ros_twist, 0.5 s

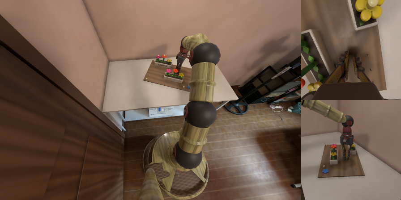R 723 -222 31, 0 0 -100, 75 -66 0, 12. Camera 45 176 730, 50 -9 -86, -18 -98 0

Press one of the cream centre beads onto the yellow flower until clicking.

twist: {linear: {x: -0.058, y: 0.008, z: 0.163}, angular: {x: 0.00, y: -0.01, z: 0.21}}
gripper: {position: 0.000}
